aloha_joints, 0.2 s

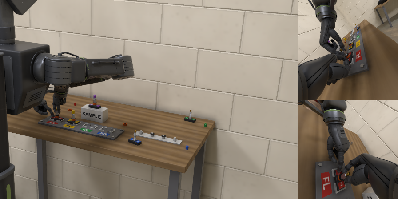R joints 85 26 -111 123 37 -57 74, 401 32 919, 0 0 -100, 74 67 0, 0, tips 4 32 104, 21 46 105, 5 38 58, -8 35 52, -18 34 47. L joints 73 62 -111 124 46 -16 18, 389 106 877, 9 -21 -97, -42 88 -23, 0, tips 28 -66 79, 24 -92 102, 4 -34 54, -8 -32 50, -18 -32 46. Torso joints 761. Base. Camera -1048 -973 1567, 89 33 -31, 37 -93 5
[1.269, 1.076, -1.942, 2.158, 0.805, -0.282, 0.308, 0.00, 0.028, -0.066, 0.079, 0.024, -0.092, 0.102, 0.004, -0.034, 0.054, -0.008, -0.032, 0.050, -0.018, -0.032, 0.046, 1.491, 0.454, -1.936, 2.138, 0.640, -0.998, 1.286, 0.00, 0.004, 0.032, 0.104, 0.021, 0.046, 0.105, 0.005, 0.038, 0.058, -0.008, 0.035, 0.052, -0.018, 0.034, 0.047, 0.761, 0.000, 0.000, 0.000]

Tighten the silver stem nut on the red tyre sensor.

[1.271, 1.070, -1.946, 2.154, 0.806, -0.294, 0.307, 0.00, 0.028, -0.066, 0.079, 0.024, -0.086, 0.104, 0.004, -0.034, 0.054, -0.008, -0.031, 0.050, -0.018, -0.032, 0.046, 1.491, 0.454, -1.937, 2.136, 0.641, -0.996, 1.284, 0.00, 0.015, 0.039, 0.103, 0.018, 0.037, 0.102, 0.005, 0.038, 0.057, -0.008, 0.035, 0.052, -0.017, 0.034, 0.046, 0.761, 0.000, 0.000, 0.000]
